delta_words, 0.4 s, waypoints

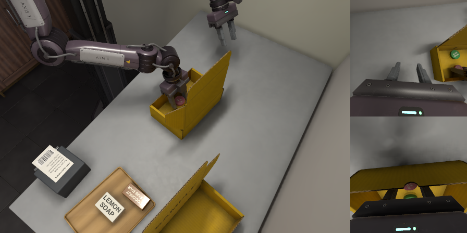R 25 810 537, 20 97 -16, 67 -1 75, 55. L 216 669 729, 36 83 -43, -76 0 -65, 44. Base. Camera 834, 1 87 50, 100 -1 0

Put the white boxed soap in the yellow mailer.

R left 8 up 90 near 8 L right 0 B500500500
